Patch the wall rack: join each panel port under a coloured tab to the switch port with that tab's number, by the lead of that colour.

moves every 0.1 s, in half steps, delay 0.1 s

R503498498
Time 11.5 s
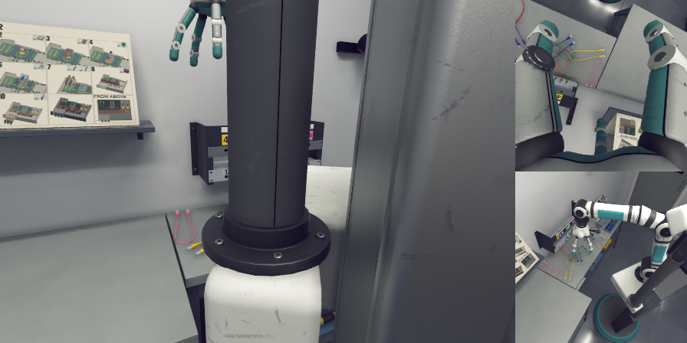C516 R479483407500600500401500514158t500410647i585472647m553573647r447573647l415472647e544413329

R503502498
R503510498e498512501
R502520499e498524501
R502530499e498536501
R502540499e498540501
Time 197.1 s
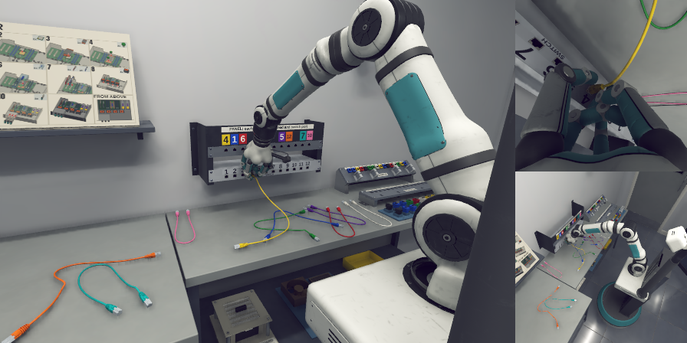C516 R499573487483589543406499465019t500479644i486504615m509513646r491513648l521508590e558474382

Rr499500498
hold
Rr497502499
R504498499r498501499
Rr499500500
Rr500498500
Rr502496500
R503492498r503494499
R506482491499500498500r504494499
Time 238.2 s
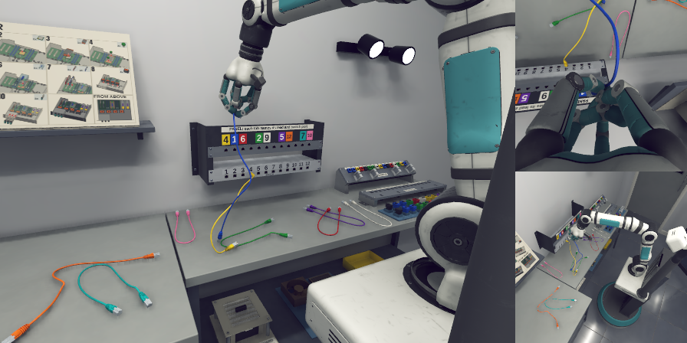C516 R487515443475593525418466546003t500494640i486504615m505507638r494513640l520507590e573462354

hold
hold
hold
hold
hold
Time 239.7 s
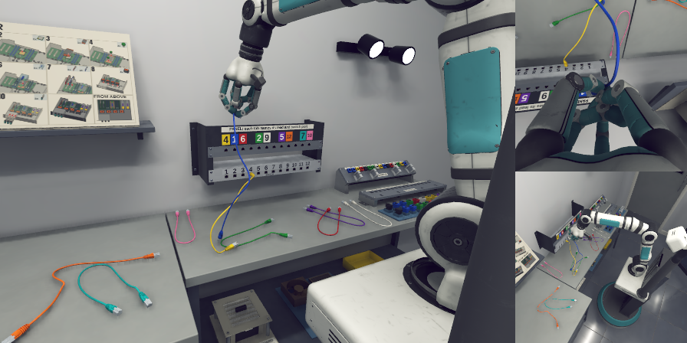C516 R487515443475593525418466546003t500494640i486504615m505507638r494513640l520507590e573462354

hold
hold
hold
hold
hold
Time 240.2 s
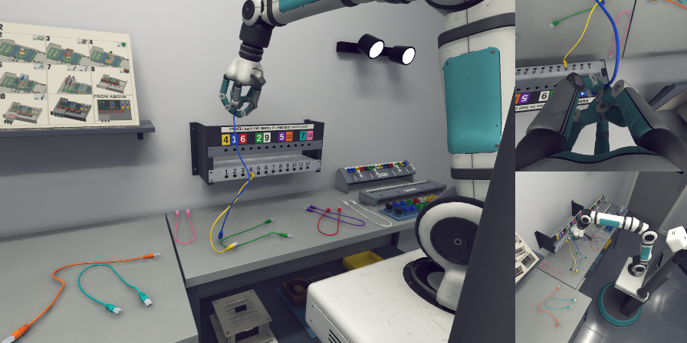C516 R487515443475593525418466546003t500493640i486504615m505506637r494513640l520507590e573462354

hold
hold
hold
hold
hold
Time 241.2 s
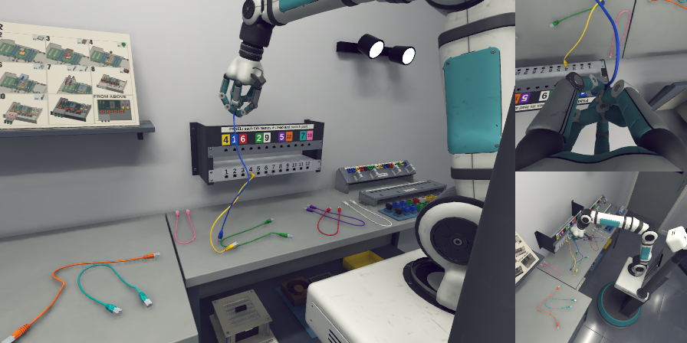C516 R487514443475593525418466546003t500494640i486504615m505507638r494513640l520507590e573462353

R513468491502502503500
R514462488503502505500
R514456485503500505500
R513448479503500505500
R511446473504502507500
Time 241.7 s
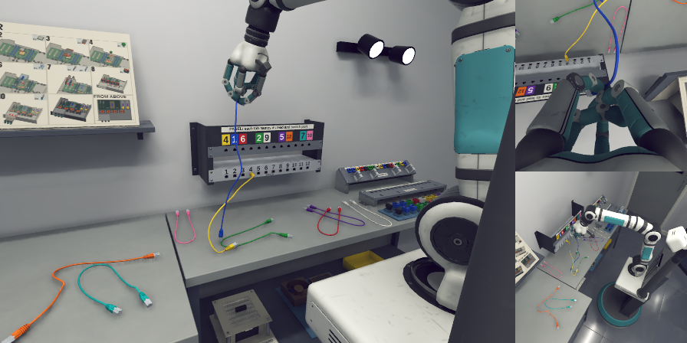C516 R489505440472592528420462546003t500493640i486504615m505506637r494513640l520507590e576461350

R505442468504502509500
R498442465502502511500
R490444463501502512500
R481446462501502512500
R470454463501504512500
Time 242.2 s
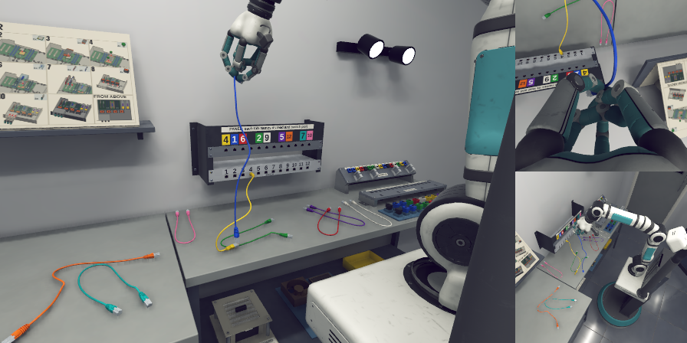C516 R488490432464588531425453546003t500494640i486504615m505506638r494513640l520507590e581461344

R461464464498504511500
R450478466495504511500
R443492469494504509500
R438508472494504506500
R435520476493504504500
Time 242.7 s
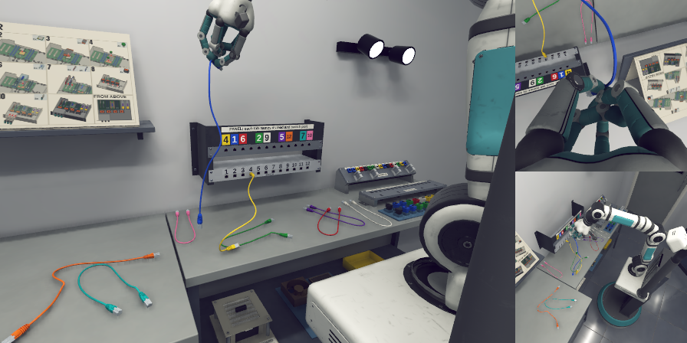C516 R474484422458586530431449551003t500494640i486504615m505507638r494513640l520507590e579461345

R436532483491504504500
R438540487488502501500
R446544491489502498500
R451546495491502497500
R460546498492502496500
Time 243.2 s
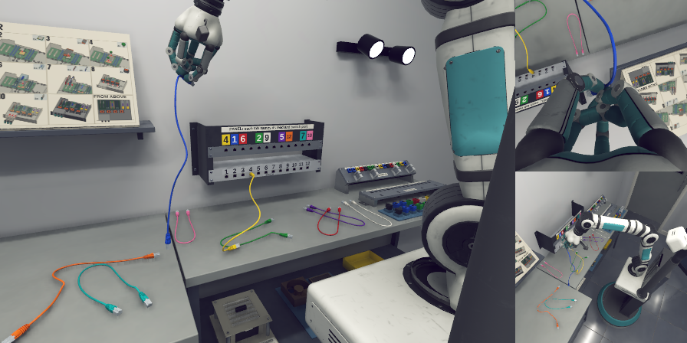C516 R457494418460588524432454557003t500493640i486504615m505506637r494513640l520507590e569462351

R467544498492502496500
R477540499494502494500
R486536500495500496500
R493532500497500495500
R500526500497500495500
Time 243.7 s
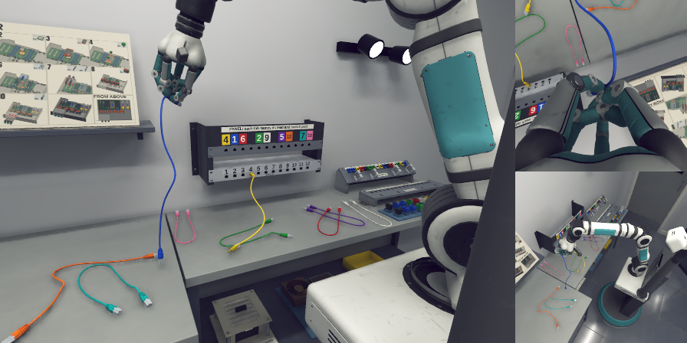C516 R450506418464591519431460561003t500494640i486504615m505506638r494513640l520507590e560465356

R502518499498500497500
R502512499499500498500
hold
hold
R504496499
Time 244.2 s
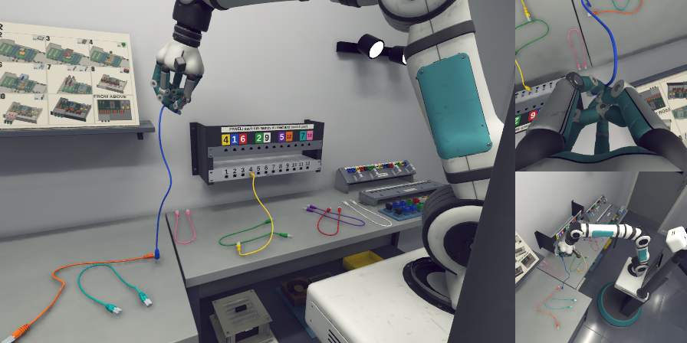C516 R449510418467593518430463561003t500494640i486504615m505507638r494513640l520507590e558465357

hold
hold
hold
hold
hold
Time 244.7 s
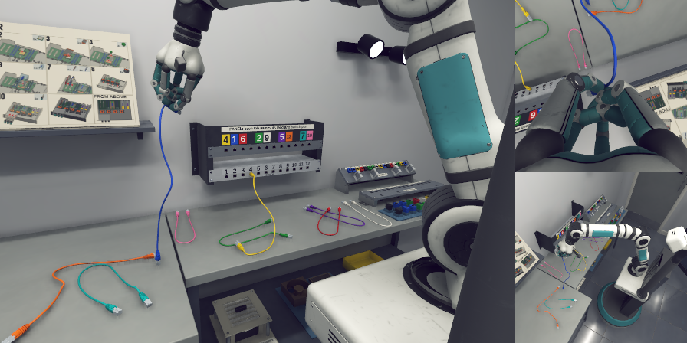C516 R449510418467593518430463561003t500493640i486504615m505506637r494513640l520507590e558465357

hold
hold
hold
hold
hold
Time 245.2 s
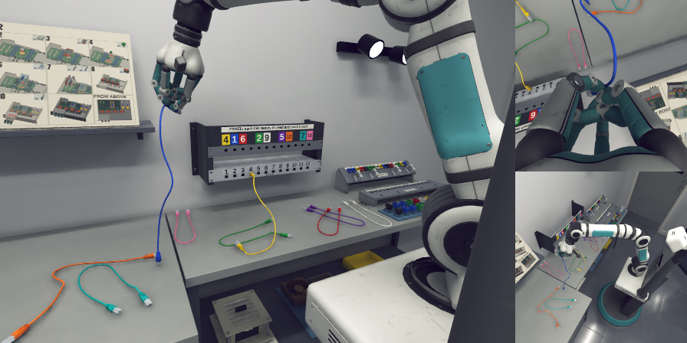C516 R449510418467593518430463561003t500494640i486504615m505506638r494513640l520507590e558465357

hold
hold
hold
hold
hold
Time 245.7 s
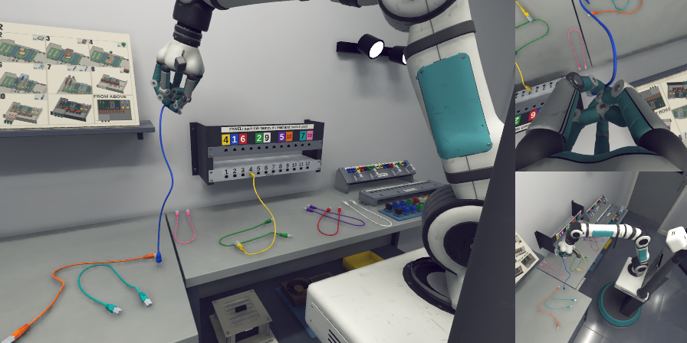C516 R449510418467593518430463561003t500494640i486504615m505507638r494513640l520507590e558465357

hold
hold
hold
hold
R532520519503490493500
R561542541507478488500
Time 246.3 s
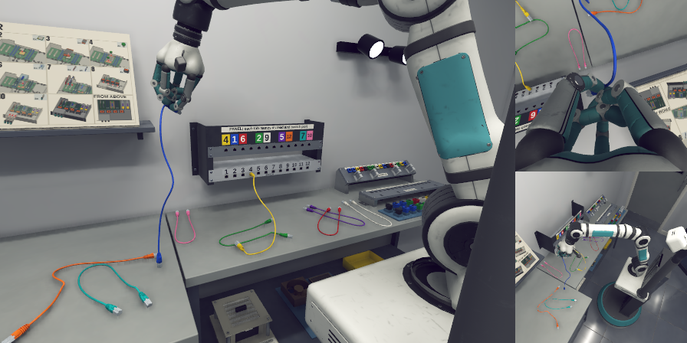C516 R449510418467593518430463561003t500493640i486504615m505506637r494513640l520507590e558465357

R575550553508474487500
R574550552511474488500
R571550548511472488500
R569552548513470487500
R565558550512466485500
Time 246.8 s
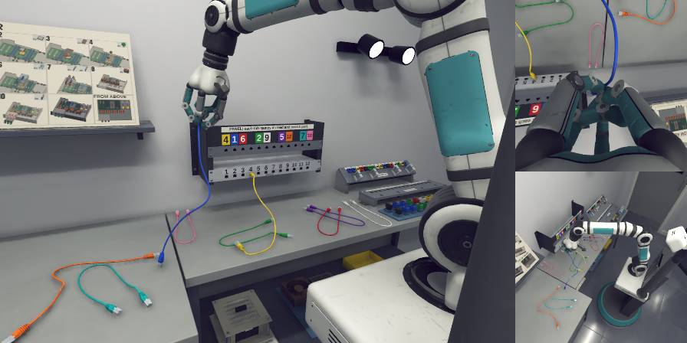C516 R467523431473594518414468540003t500494640i486504615m505507638r494513640l520507590e564464357

R561562551512460485500
R555566550512456485500
R554568548512454482500
R553570549512450482500
R548570550512448482500
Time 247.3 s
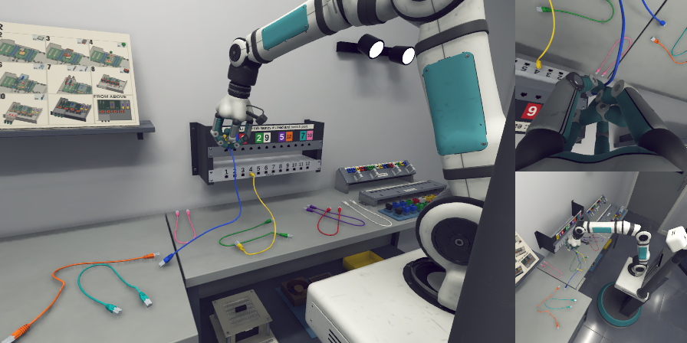C516 R482540445479596519402478502003t500494640i486504615m505507638r494513640l520507590e566464360

R533568548512446482500
R515566543514444481500
R496562541517442482500
R488558539519444485500
R484552537515454490500
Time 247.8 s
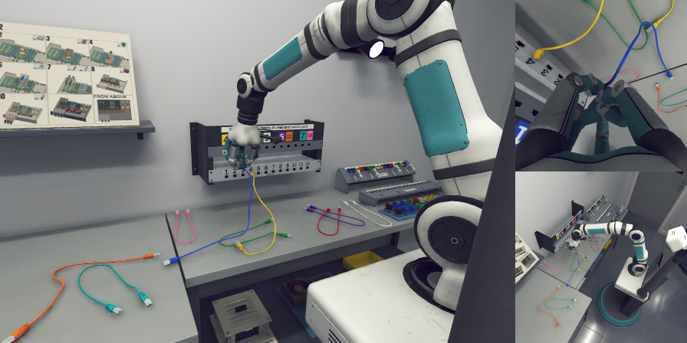C516 R488559457485596522412497452003t500493640i486504615m505506637r494513640l520507590e560468369

R483542536513468494500
R486532533508482497500
R487526531504490499500
R489522529
R490518528
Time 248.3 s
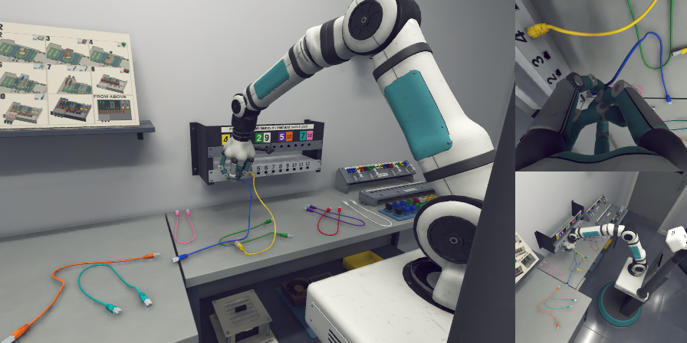C516 R483570467484595526428507431003t500494640i486504615m505507638r494513640l520507590e554473378

R491512523
R494508516
R498504511
R498502508
R499500506
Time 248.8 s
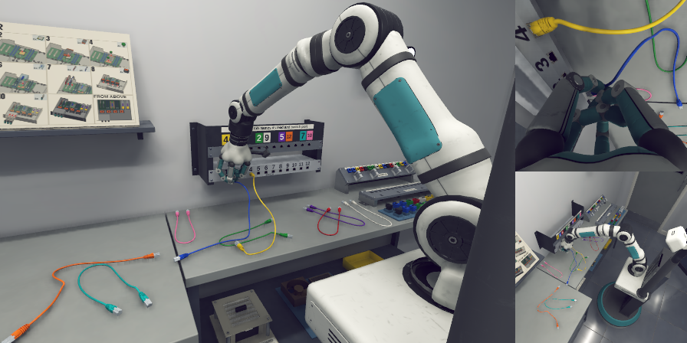C516 R480574473484595526429507430003t500494640i486504615m505507638r494513640l520507590e551477383

hold
hold
hold
hold
hold
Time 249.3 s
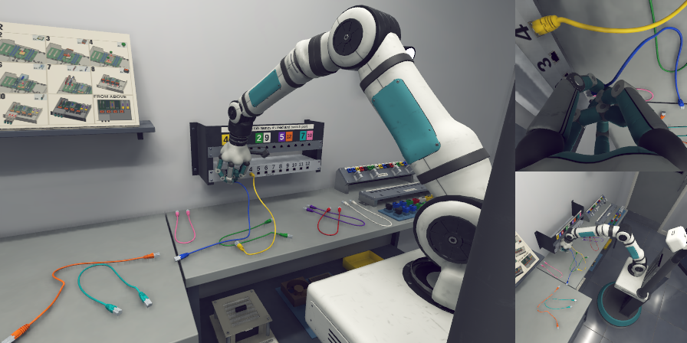C516 R480575474484595526429507430003t500493640i486504615m505506637r494513640l520507590e550478383

hold
hold
hold
hold
hold
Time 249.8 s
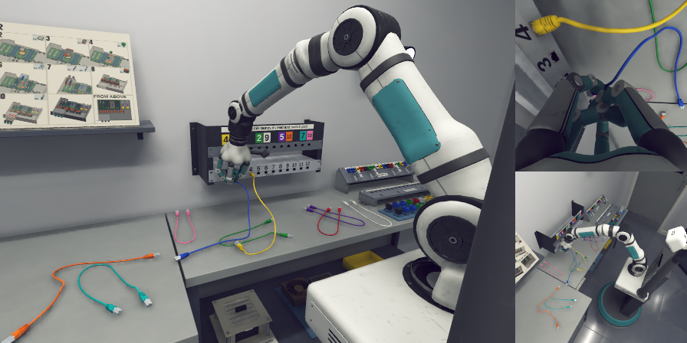C516 R480575474484595527429507430003t500494640i486504615m505507638r494513640l520507590e550478383

hold
hold
hold
hold
hold
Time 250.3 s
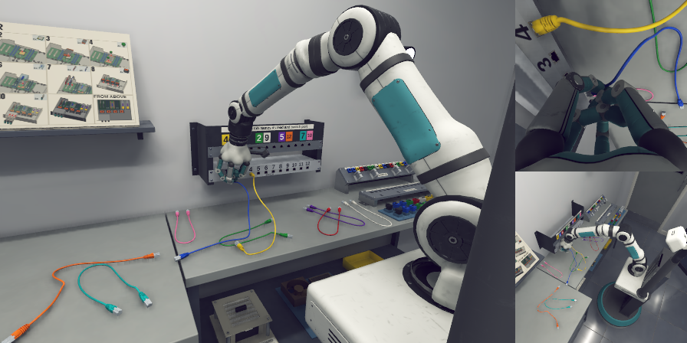C516 R480575474484595527429507430003t500494640i486504615m505507638r494513640l520507590e550478383

hold
hold
hold
hold
hold
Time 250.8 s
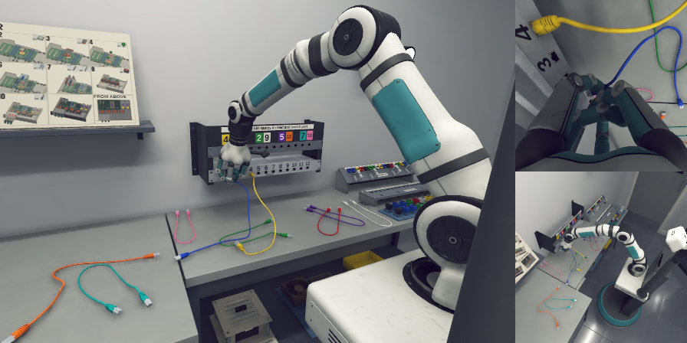C516 R480575474484595527429507430003t500493640i486504615m505506637r494513640l520507590e550478383

R502496499511512505500
R500496500518522509500
R499496498522526511500
R500496500524526510500
R500496500520520508500
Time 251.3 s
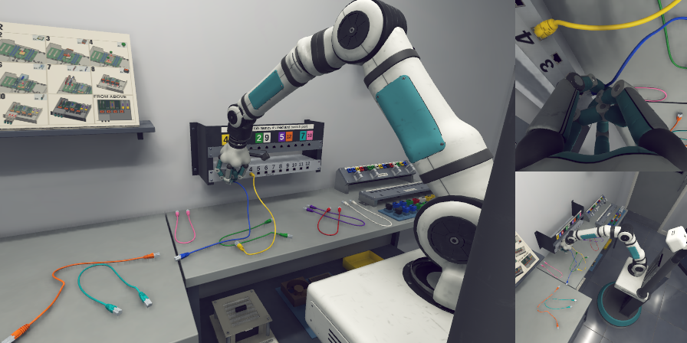C516 R479574474483591539420510441003t500494640i486504615m505507638r494513640l520507590e551475380

R498496501514514507500
R501498504
R501498504
R501498504
R501500502
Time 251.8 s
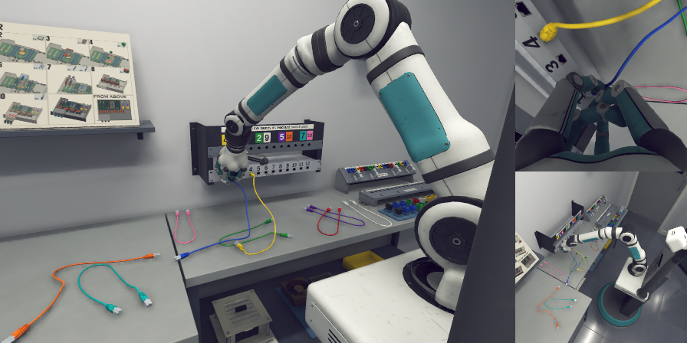C516 R479574476484585550413512452003t500494640i486504615m505507638r494513640l520507590e551474377

R503500501
R504502502
R507502503
R507502503
R507500503
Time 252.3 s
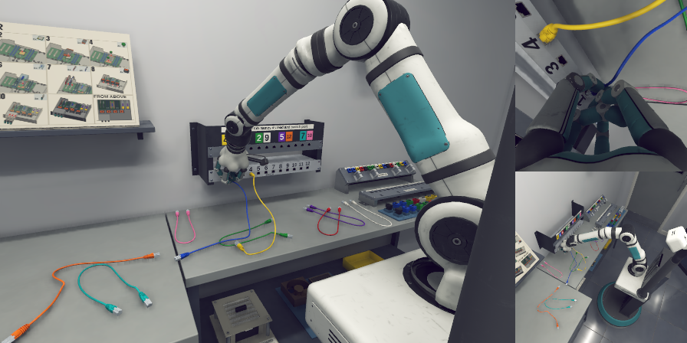C516 R479574476484585550413512451003t500493640i486504615m505506637r495513639l520507590e551475378

hold
R508500502
R508500502500502500500
R506498501500504500500
R503498501500506500500
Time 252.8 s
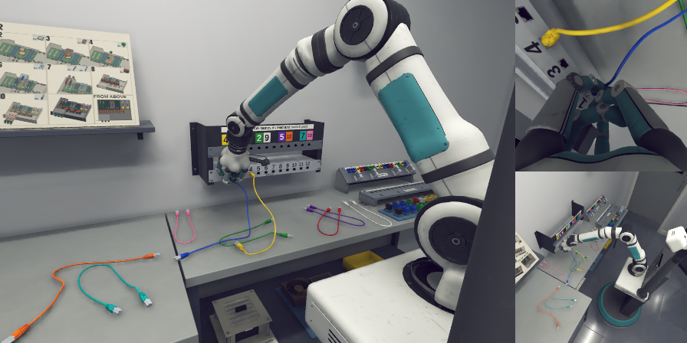C516 R480575477484585550413512452003t500494640i486504615m506506638r495514639l520507590e551475378

R500498500500506500500
R500498500500506500500
R498498501500506500500
R498498501500508500500t500513489
R499498498500508500500
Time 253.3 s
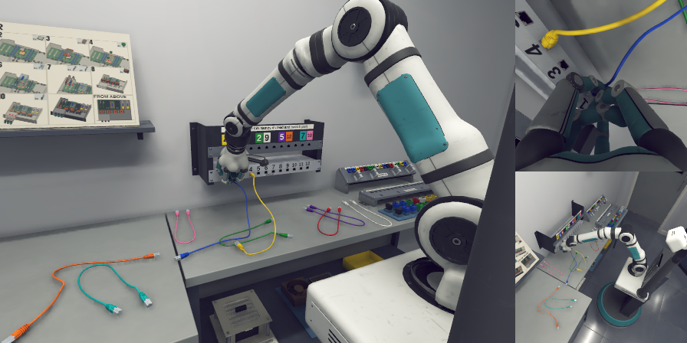C516 R480575477486585551411512456002t500494640i486504615m505506638r495512639l520507590e550475378

R499498498502508499500t500514489
R497498499501508502500
R497498499501508502500
R497496499500508500500
R497498499500508500500
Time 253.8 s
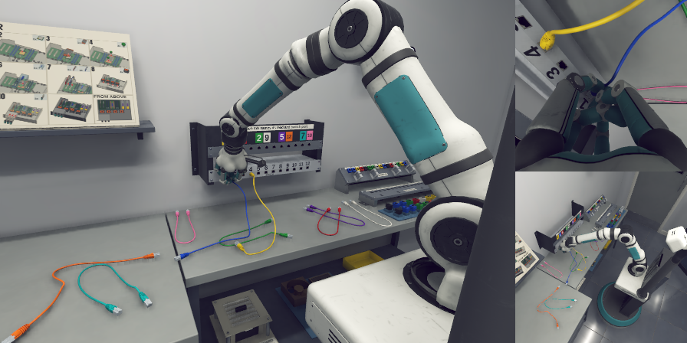C516 R479575477490585552408512463002t500493640i486504615m506506637r495512638l520507590e549476378

R497498499500508500500
R497496499500506500500
R498496501500504500500
hold
hold
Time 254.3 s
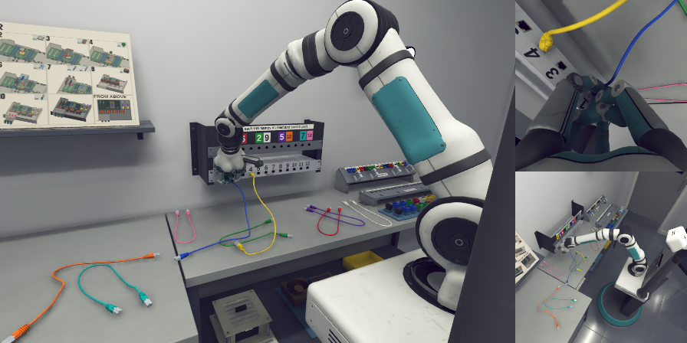C516 R478575477494585552406512469002t500494640i486504615m505506638r495512638l520507590e547477379

hold
hold
R498498501501502502500
R496498501501506502500
R494496502500508500500
R494496502500506500500
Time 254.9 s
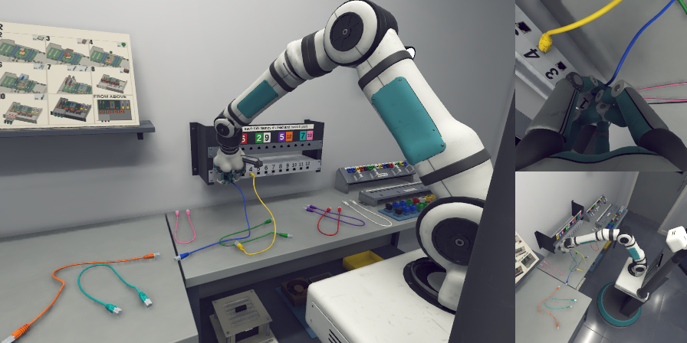C516 R478575476495585553405512472002t500494640i486504615m505506638r495512638l520507590e546477379

R494496502502504503500
R494494502505504504500
R494494502507502503500
R492494503508500504500
hold
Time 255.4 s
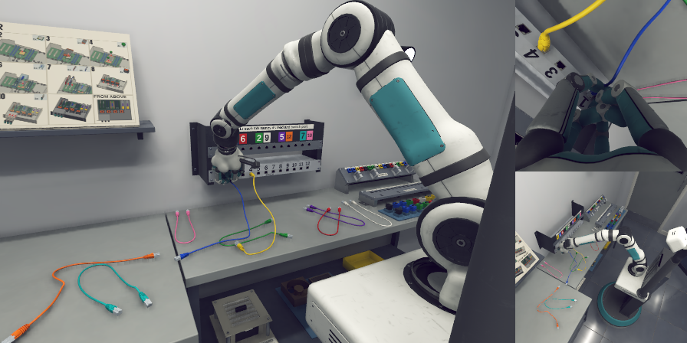C516 R477575476497584554403512477002t500493640i486504615m505506637r495511638l520507590e545478379

R493494504504498502500
R494494506
R494494506500498500500
hold
R496496505
